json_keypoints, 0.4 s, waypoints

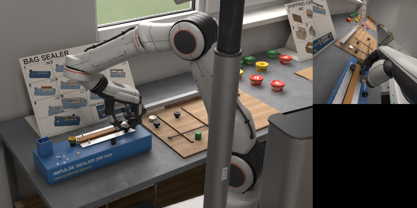R 527 140 100, 0 -8 -100, 4 -100 8, 26, tips 21 43 176, 33 90 178, 9 91 178, -14 57 92, -30 56 83. Base. Camera -729 631 887, 80 -39 -47, -43 -90 1
{"arm": {"points": [527.3, 150.1, 219.4, 526.4, 163.4, 97.9, 528.1, 117.4, 101.6], "thumb": [20.7, 42.9, 176.4], "index": [33.4, 90.1, 177.7], "middle": [8.9, 90.8, 178.0], "ring": [-14.0, 57.5, 92.1], "little": [-30.1, 56.0, 83.4]}, "base": [0.0, 0.0, 0.000]}

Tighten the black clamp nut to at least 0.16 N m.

{"arm": {"points": [525.4, 148.6, 220.4, 521.6, 161.2, 98.9, 533.1, 116.9, 102.6], "thumb": [20.3, 42.8, 176.5], "index": [33.3, 89.0, 177.7], "middle": [8.9, 89.8, 178.0], "ring": [-13.9, 57.2, 93.9], "little": [-30.1, 55.0, 84.4]}, "base": [0.2, 0.0, 0.000]}
